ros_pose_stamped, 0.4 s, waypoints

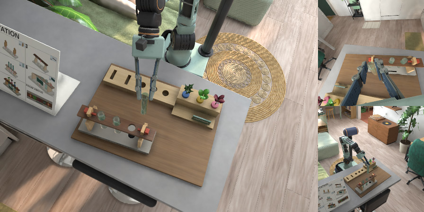R 518 -28 275, 63 23 -74, 33 -94 -1, 26. Base. Camera 893 77 974, -45 -6 -89, -34 94 10
pose: {position: {x: 0.5181, y: -0.0281, z: 0.2755}, orientation: {x: -0.920, y: -0.157, z: -0.354, w: 0.064}}
gripper: {position: 0.0258}
base: {forward: 0.0000, left: 0.0000, turn_left: 0.000}

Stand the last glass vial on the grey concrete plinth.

pose: {position: {x: 0.5824, y: -0.0474, z: 0.2723}, orientation: {x: -0.918, y: -0.158, z: -0.358, w: 0.063}}
gripper: {position: 0.0220}
